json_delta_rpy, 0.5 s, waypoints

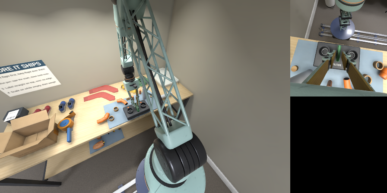R 535 -183 129, -33 9 -94, 26 97 0, 29. Base. Camera 39 156 856, 51 -47 -73, -68 -73 0

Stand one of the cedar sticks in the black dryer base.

{"arm": {"position": {"x": 74.6, "y": -29.2, "z": 36.8}, "rotation": {"roll": 0.2, "pitch": 0.7, "yaw": 0.1}, "grip": 0.29}}
